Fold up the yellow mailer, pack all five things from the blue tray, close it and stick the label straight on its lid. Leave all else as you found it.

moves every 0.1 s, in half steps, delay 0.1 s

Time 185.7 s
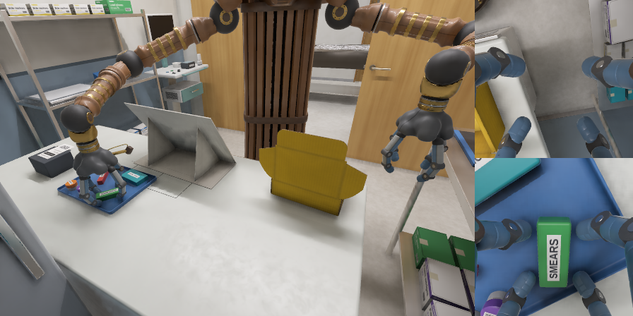C531 R381633416500600500470500405073t500454678i546500679m500546679r454500679e387541519 L626604400500600500600500510089t500554679i555500679m500446679r445500679e700525474

Rt500505500i494500500m500495500r506500500
Rt500510500i488500500m500489500r511500500
Rt500511500i487500500m500489500r512500500
Rt500511500i493500500m500488500r511500500
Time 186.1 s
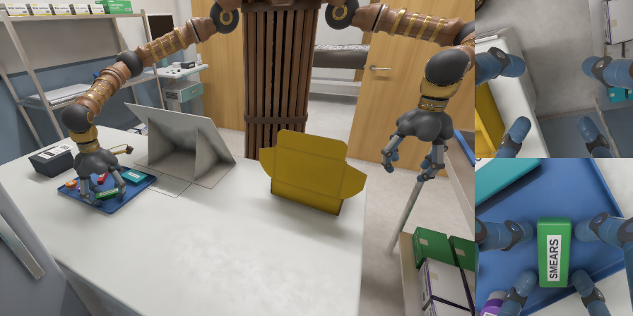C531 R381633416500600500470500405069t500456679i544500679m500545679r456500679e387541519 L626604400500600500600500510089t500554679i555500679m500446679r445500679e700525474

Rt500504500i494500500m500495500r506500500
Rt500501499i495500498m500497499r504500498
Rt500506497i486499494m499489495r511500495
Rt500512494i479499490m499482491r518500491
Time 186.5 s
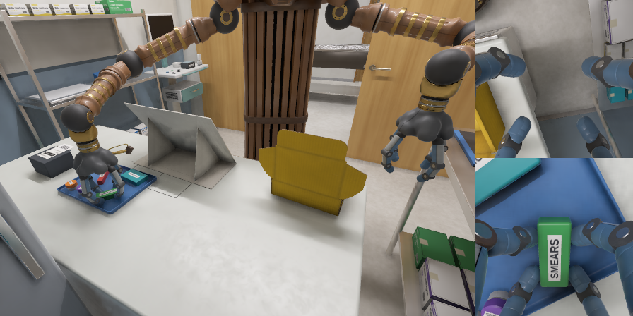C531 R381633416500600500470500405052t500465679i536500680m501536680r465500680e387541519 L626604400500600500600500510089t500554679i555500679m500446679r445500679e700525474

Rt500514494i479499491m498481491r519501491
Ri483496492m497484493r517504492
Ri486491493m494488494r514507493
Ri487488494m493489495r513510494
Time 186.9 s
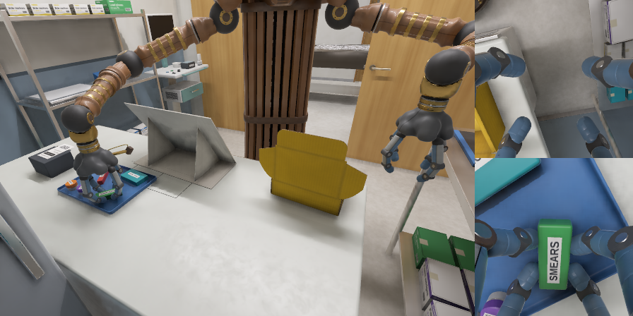C531 R381633416500600500470500405042t500468677i528507676m504529676r471495676e387542519 L626604400500600500600500510089t500554679i555500679m500446679r445500679e700525474

Ri487486494m492489495
hold
Ri487484493m491489495r513511494
hold
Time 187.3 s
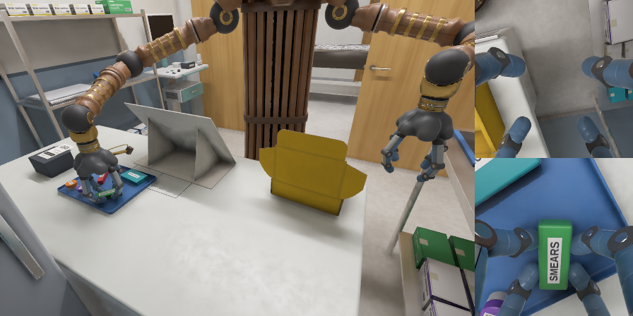C531 R381633416500600500470500405042t500467677i529506677m504529676r471495676e387542519 L626604400500600500600500510089t500554679i555500679m500446679r445500679e700525474

R502484502t500511494i486484493m490489495r513513494
R502462502
R502434502t500511495m489489495r513514494
R504412502e486458500
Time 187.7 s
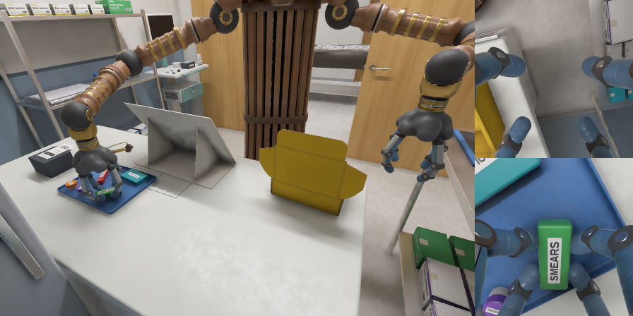C531 R381631416500600500470500405042t500467677i529505677m504529676r471496676e386540520 L626604400500600500600500510089t500554679i555500679m500446679r445500679e700525474

R520398505e484450500
R544394509500496500500m487489495r513515494e486452502
R566396514500494500500e488456502
R581398518502494498500e490456498
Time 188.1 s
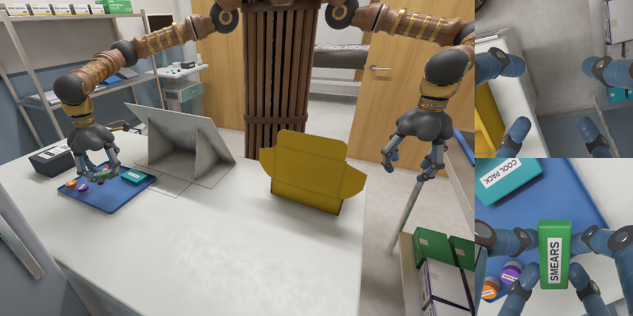C531 R386609417499600499471499404042t500467677i529505677m504530676r471496677e382530522 L626604400500600500600500510089t500554679i555500679m500446679r445500679e700525474

R589398519502492498500
R591398519502492498500t501511495m486488494r514514493
R591402519502492498500e497458482
R591404517502492498500e499456476
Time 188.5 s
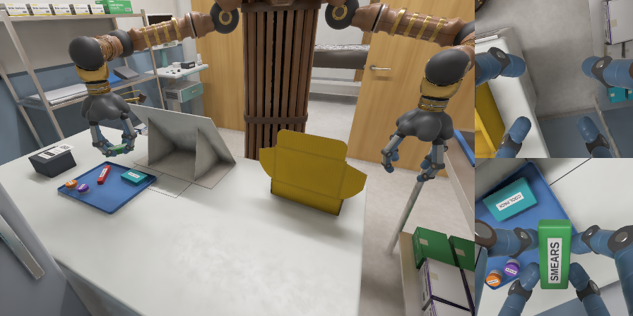C531 R404587421499600499476499403043t500468677i529505677m504530676r471497677e380521523 L626604400500600500600500510089t500554679i555500679m500446679r445500679e700525474

R599408517502492498500e503454466
R607418519502492498500
R615432518502490498500
R623446518502490498500e516472441
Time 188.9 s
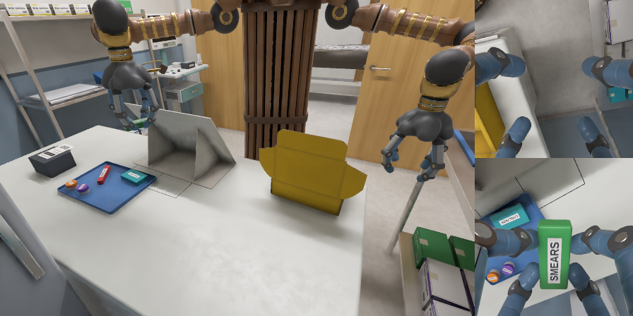C531 R424568424499600499482499402043t500468677i529505677m504530676r471496677e380512518 L626604400500600500600500510089t500554679i555500679m500446679r445500679e700525474

R629460518502490498500
R633476518502488498500
R635488516500488498500e537492415
R635494516500488498500e541492415
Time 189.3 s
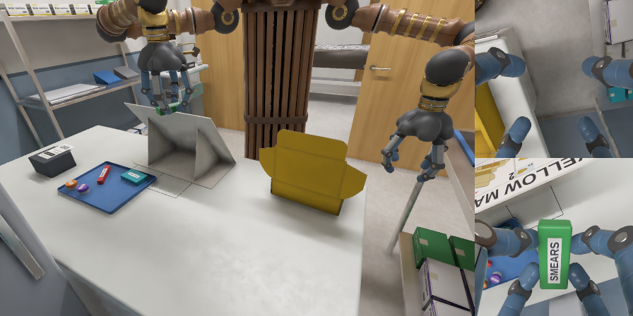C531 R452559428499600499490499401043t500468677i529505677m504530676r471496677e384507505 L626604400500600500600500510089t500554679i555500679m500446679r445500679e700525474

R635496516502488498500t501512494e551494406
R635498516502488498500e559494402
R633502516500488498500e565500404
R633496516500490498500e571494406
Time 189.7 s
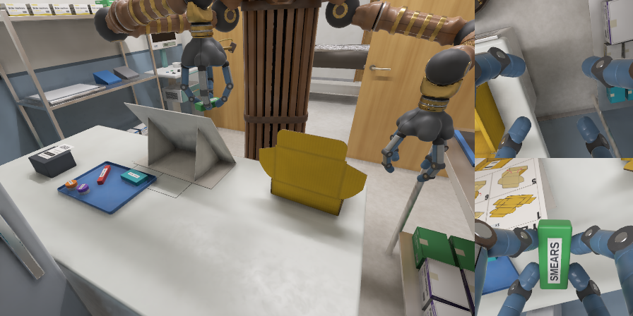C531 R481558431499600500499500400043t500468677i529505677m504530676r471496677e394504486 L626604400500600500600500510089t500554679i555500679m500446679r445500679e700525474

R632500514500490498500e581494405
R632514512500488498500e591506407
R628528504500488498500e597516413
R624540496500490498500e596524423
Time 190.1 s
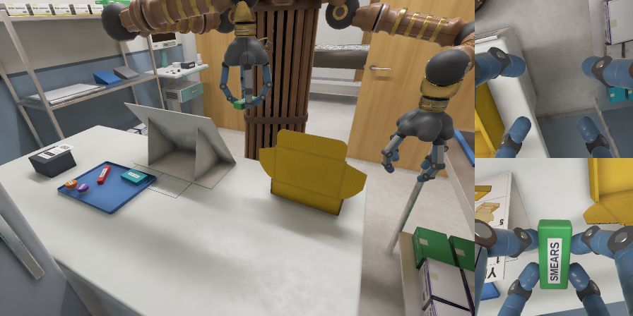C531 R506559433499600500505500400043t500468677i529505677m504530676r471496677e412503465 L626604400500600500600500510089t500554679i555500679m500446679r445500679e700525474

R616556490500490496500e596534435
R606570485500490498500e592540445
R595582479498492498500e589546455
R591590475498492496500e581550465
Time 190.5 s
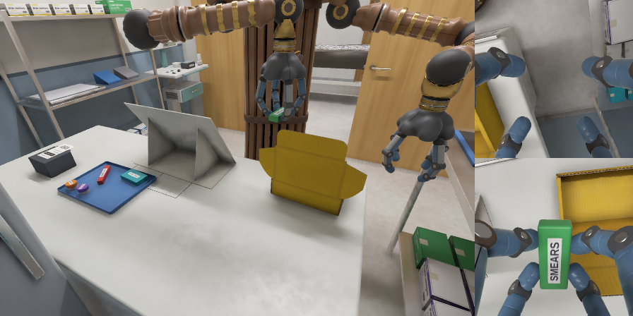C531 R536572431499600501514501401043t500468677i529505677m504530676r471496677e434509449 L626604400500600500600500510089t500554679i555500679m500446679r445500679e700525474

R587594471498492496500
R583596471498492498500
R581594471498492498500
R579592472496494498500e584546485
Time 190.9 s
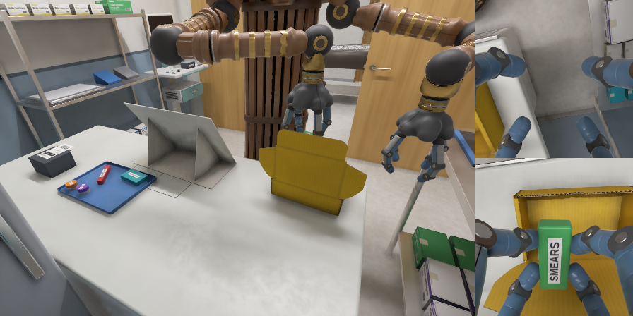C531 R555592424499600501520501402043t500468677i529505677m504530676r471496677e453520442 L626604400500600500600500510089t500554679i555500679m500446679r445500679e700525474

R569580474496494498500e574536490
R553560480t501512494e558528494
R530536489498498496500t501512494
R510516496t501512494
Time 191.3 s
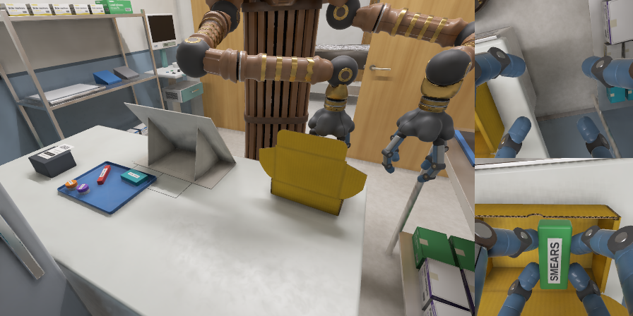C531 R571609419499600501524501403043t500468677i529505677m504530676r471496677e470528440 L626604400500600500600500510089t500554679i555500679m500446679r445500679e700525474

hold
hold
R498498502498500500500
R498498502
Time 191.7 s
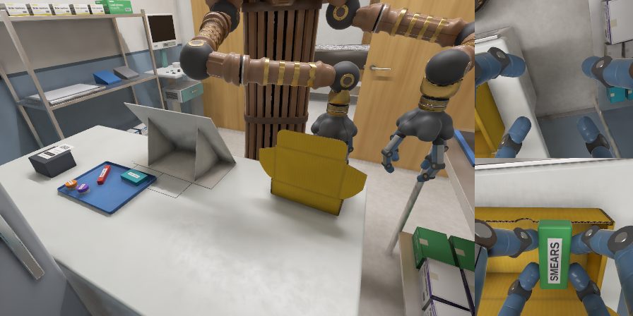C531 R573611418500600500524500403043t500468677i529506677m504530676r471496677e471529440 L626604400500600500600500510089t500554679i555500679m500446679r445500679e700525474

hold
hold
hold
R496498502
hold
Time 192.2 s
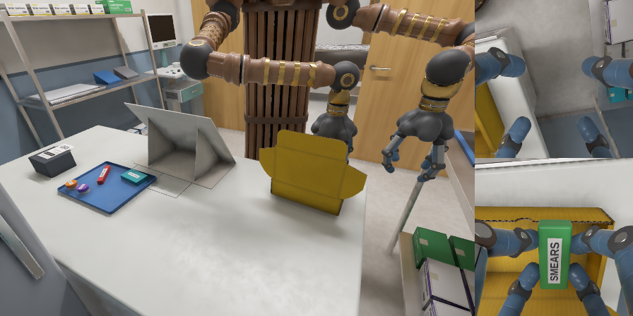C531 R573611418500600500525500403043t500468677i529506677m504530676r471496677e471529440 L626604400500600500600500510089t500554679i555500679m500446679r445500679e700525474

hold
hold
R485516480
R475536459500502500500
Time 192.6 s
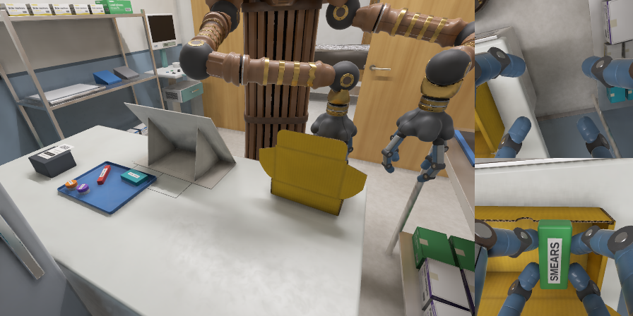C531 R572612418500600500525500403043t500468677i529505677m504530676r471496677e471529440 L626604400500600500600500510089t500554679i555500679m500446679r445500679e700525474

R475554459
R481562471e504528508
R490566484e508528508
R494558494e510530508
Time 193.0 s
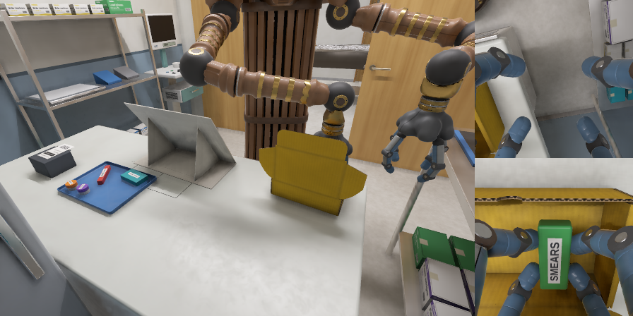C531 R568624409500600501524501403043t500468677i529506677m504530676r471496677e470534441 L626604400500600500600500510089t500554679i555500679m500446679r445500679e700525474

R496546502e508524506
R496528500
R498512500t501512494
hold
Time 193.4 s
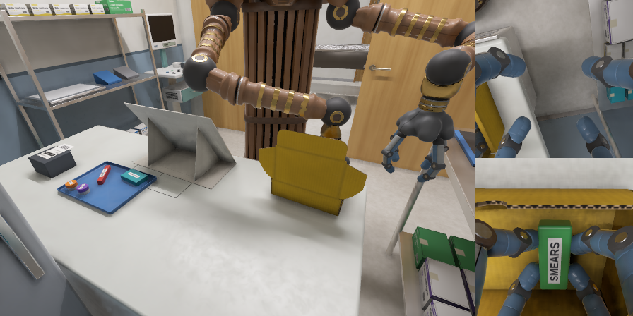C531 R567633409500600500524500403043t500468677i529506677m504530676r471496677e471539443 L626604400500600500600500510089t500554679i555500679m500446679r445500679e700525474

hold
R498498504
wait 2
Rt501506497i493496497m496493497r507504497
Rt500501500i499500500m500499500r501500500
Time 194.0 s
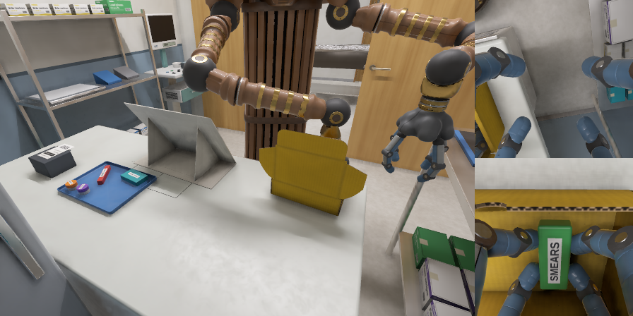C531 R567633409500600500524500403043t500468677i529506677m504530676r471496677e471539443 L626604400500600500600500510089t500554679i555500679m500446679r445500679e700525474

Rt500499500i501500500m500501500r499500500
Rt500498500i502499500m499502500r498501500
Rt500498500i502498500m499502500r497502500
Rt500497500i503498500m499503500r497502500
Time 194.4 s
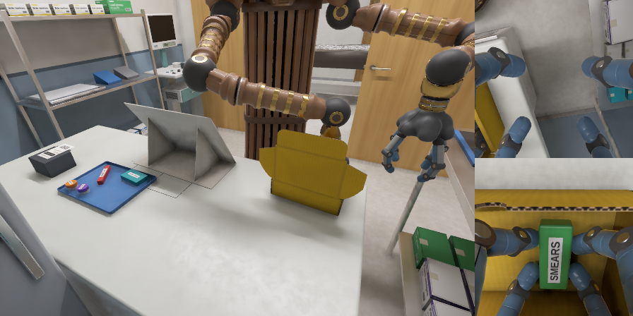C531 R567633409500600500524500403046t500466678i531507677m505532677r469495677e471539443 L626604400500600500600500510089t500554679i555500679m500446679r445500679e700525474

Rt500490501i513496501m497511501r488503501
Rt500482501i522495501m496518501r479504501
Rt500480501i523495501m497521502r477503502
Rt500481500i521497501m498521501r479502501
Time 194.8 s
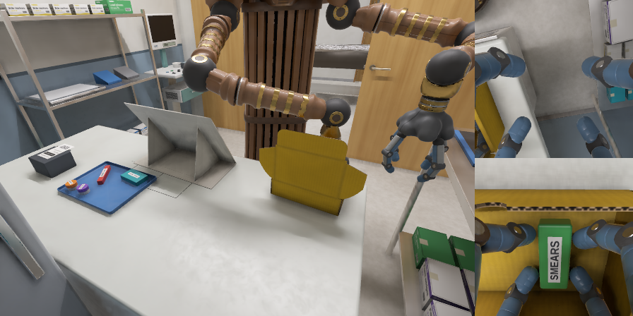C531 R567633409500600500524500403065t500456678i541504678m502541678r459498678e471539443 L626604400500600500600500510089t500554679i555500679m500446679r445500679e700525474

Rt500482500i519498500m499518501r480501500
Rt500485500i517499500m499514500r481501500
Rt500488500i515499500m500512500r483502500
Rt500492500i512499500m499509500r487502500
